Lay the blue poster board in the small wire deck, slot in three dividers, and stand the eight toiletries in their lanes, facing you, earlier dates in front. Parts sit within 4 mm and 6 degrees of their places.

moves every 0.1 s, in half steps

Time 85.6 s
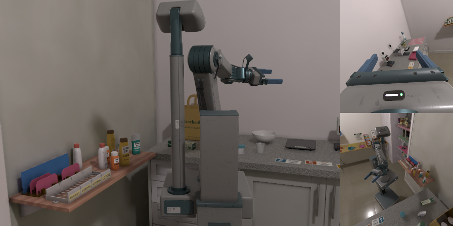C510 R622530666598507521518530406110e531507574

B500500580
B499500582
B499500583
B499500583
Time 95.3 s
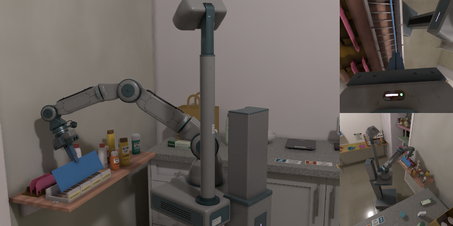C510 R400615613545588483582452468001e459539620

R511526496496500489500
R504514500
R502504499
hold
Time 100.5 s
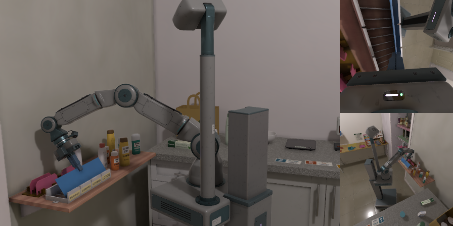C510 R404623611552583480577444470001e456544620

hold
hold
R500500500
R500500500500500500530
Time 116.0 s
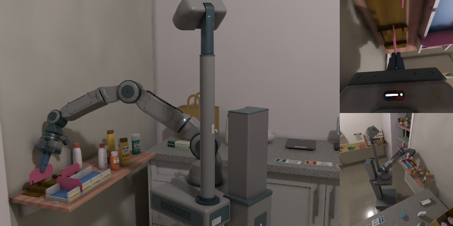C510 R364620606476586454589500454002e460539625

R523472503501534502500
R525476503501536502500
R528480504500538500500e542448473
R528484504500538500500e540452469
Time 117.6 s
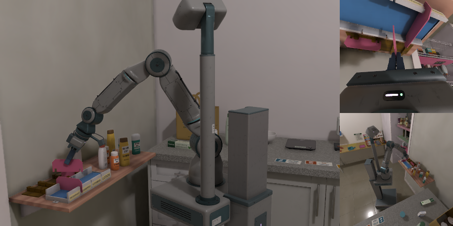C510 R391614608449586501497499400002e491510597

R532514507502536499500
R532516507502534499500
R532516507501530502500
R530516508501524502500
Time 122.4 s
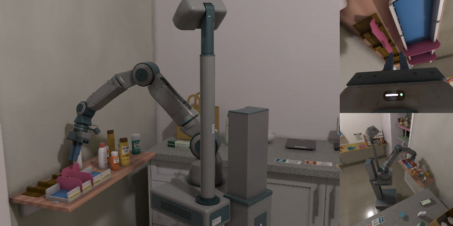C510 R389618633477591465580497440016e476523626

R485512521492466507500
R484510519494472506500
R484512519496476505500
R485512521496484505500
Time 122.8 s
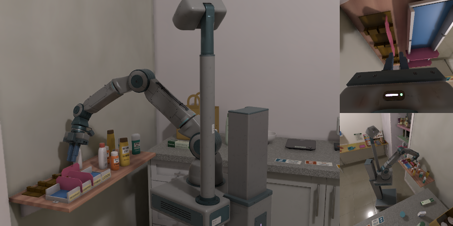C510 R385620637482588457592499460016e471530634

R487510517498492504500
R493506511
hold
R500500500500500500500
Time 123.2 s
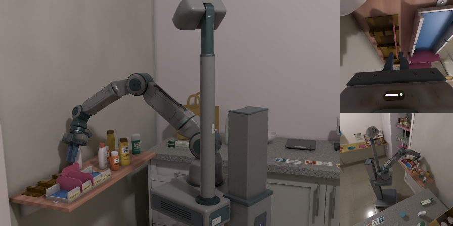C510 R384622640482587455593500463016e469533636

hold
R500502500
R501510497
R501520497
R500530500
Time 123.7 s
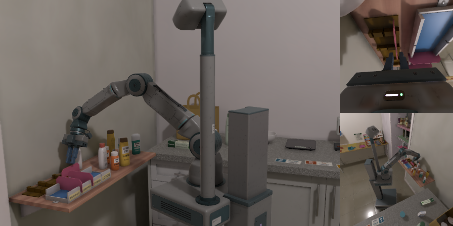C510 R383624640482587455593500463016e468534636

R500534500
R500528500
R500520500
hold
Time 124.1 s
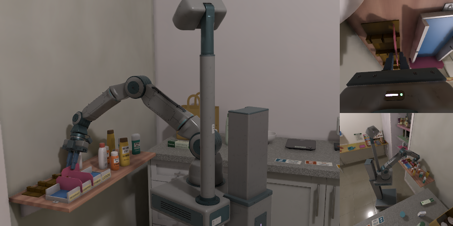C510 R383630640482587455593500463016e467537638

R500504500
R500500500500500500484
hold
hold
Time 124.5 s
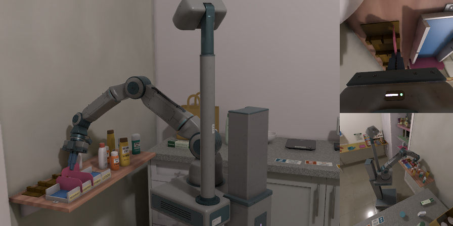C510 R383631640482587455593500463002e466537638

hold
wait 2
R500484500
R502468499
R504456500500506500500e514476485
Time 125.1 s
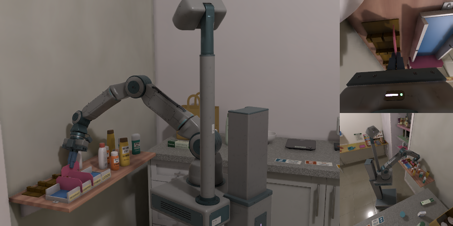C510 R383627640482587455593500463002e467536637

R506456499500514500500
R507462496500522500500
R510470497500530500500
R511476496500536500500
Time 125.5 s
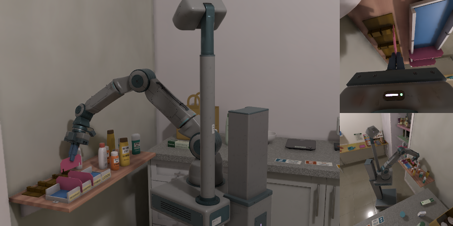C510 R385619639475587458586500449002e473528633

R515480493500536500500
R516482492501536502500
R517484494501538502500
R519486493500538500500
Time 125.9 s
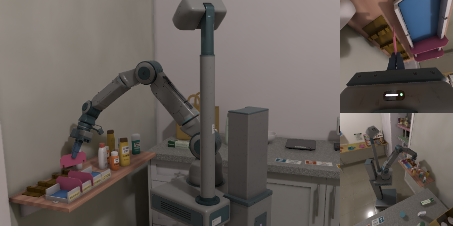C510 R388615638464587467568500427002e480520627

R521490492500536500500
R521492492500536500500
R523494491500538500500
R523496491500538500500
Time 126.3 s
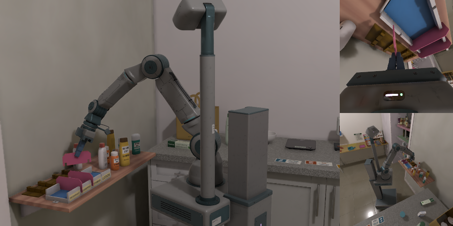C510 R393614636457587478544500410002e487513621

R523500491500536500500
R524502493500536500500
R523502491500536500500
R523504491500538500500
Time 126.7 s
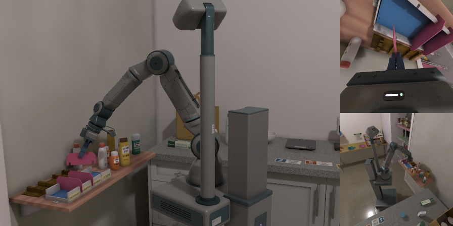C510 R398614634452587491518500402002e492509614

R523506491500538500500
R524506493500536500500
R524508493500536500500
R524512493502536499500
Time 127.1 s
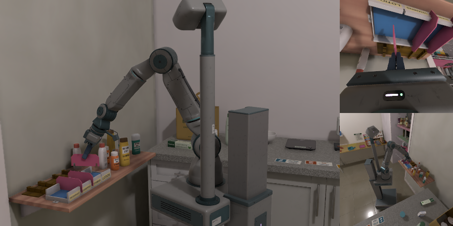C510 R403615632452587505490500401002e495507606

R521512492502534499500
R518512491501530502500e499504447
R519514493500524500500e497506455
R516514492500516500500e498504469
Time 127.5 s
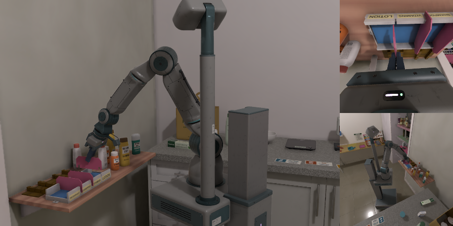C510 R407618630454587516468500405002e495508596

R515514493500510500500
R510510497
hold
hold
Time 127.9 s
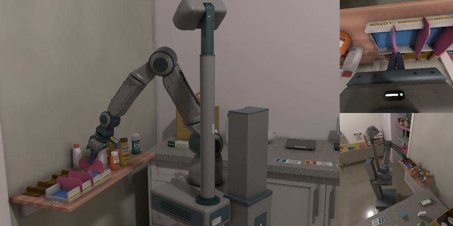C510 R409620630455587518464500407002e495508593

hold
R497504499499500498500
R494510501498502497500
R497516502
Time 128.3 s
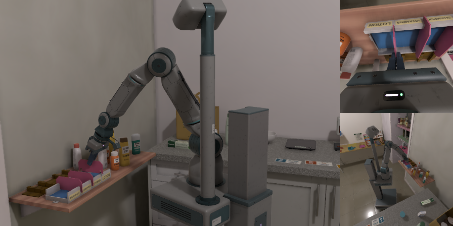C510 R409622630457588518463500407002e493509593

R498520501500500500500
R501520502
R500522500
R500520500
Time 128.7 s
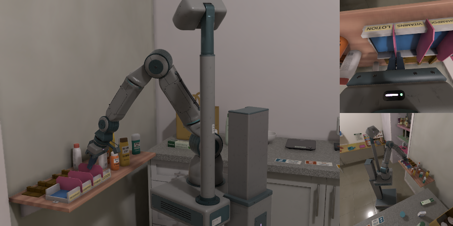C510 R408627630456588518463500407002e490510595

R500516500
R500510500
R500504500500500500514
hold
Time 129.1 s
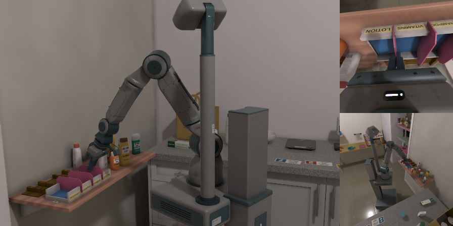C510 R408629630456588518463500407014e489511596

hold
hold
hold
hold
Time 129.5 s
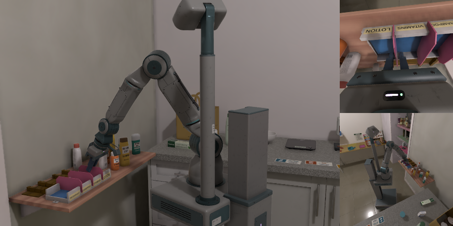C510 R408629630456588518463500407016e489511596

R503484498
R509466499
R512450504500502500500
R511442519500506500500
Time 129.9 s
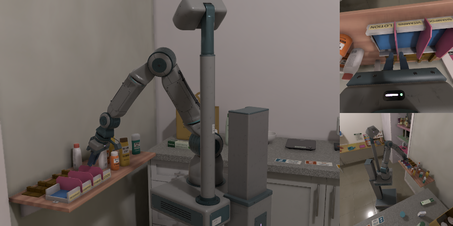C510 R410620630456588518462500407016e494509594

R504436546500514500500
R500438574500522500532
R496448594500528500500
R493460605500530500500
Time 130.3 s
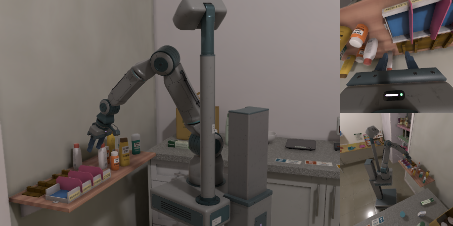C510 R410608647460588525447500415048e497508593

R490468608503530501500e461520505
R490476611504530502500e452524510
R493486612502528503500e450526521
R498496613502524503500
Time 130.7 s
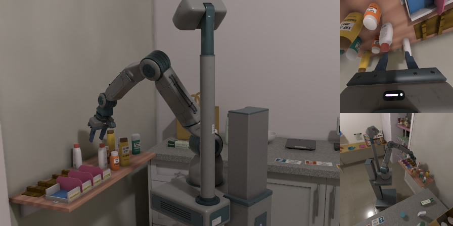C510 R408604672465587534430500429048e487512596

R508512607502516503500
R515526596502508503500
R522536575
R523540554
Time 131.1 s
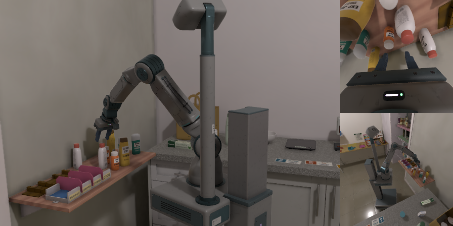C510 R412610691466587537426499433048e481516608

R519534531
R513524518
R507512508
hold
